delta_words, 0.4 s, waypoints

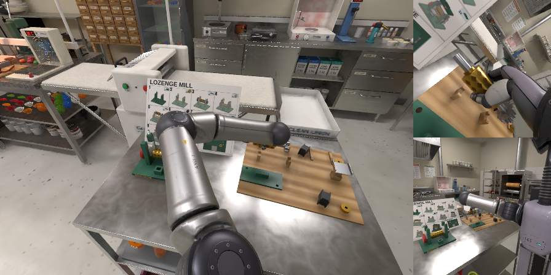R 225 495 541, 5 98 17, 27 -18 95, 18, tips 14 24 103, 17 55 105, 4 53 105, -10 56 102. Base. Head -78 40. Camera 602, 0 65 76, 100 0 0

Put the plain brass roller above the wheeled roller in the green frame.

R left 157 up 48 near 2 ccw 2 close 15t502535482i499478491m500490496r500494498 B500500500
